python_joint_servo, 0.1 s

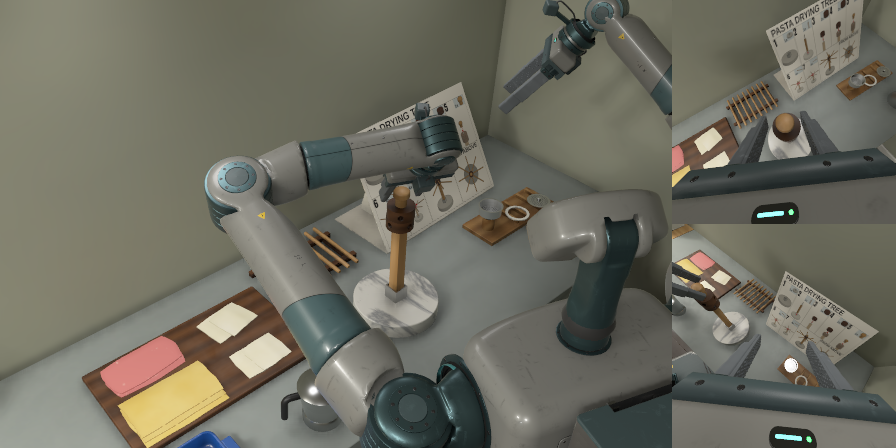R joints 98 47 -60 75 -79 91 -20, 733 -310 415, 37 49 -79, 80 -60 0, 85. L joints 108 19 -85 114 -107 93 89, 618 -8 319, 59 -6 -80, -9 -100 0, 61. Torso joints 653. Base. Camera -448 525 1156, 74 -27 -61, -35 -94 -1
right.servo_j([1.713, 0.827, -1.055, 1.315, -1.378, 1.580, -0.346])
right.gripper.move(0.085)
left.servo_j([1.883, 0.324, -1.477, 1.982, -1.867, 1.622, 1.552])
left.gripper.move(0.061)
torso.move(0.653)
base.move(0.000, 0.000, 0.000)

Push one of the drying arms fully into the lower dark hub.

pass
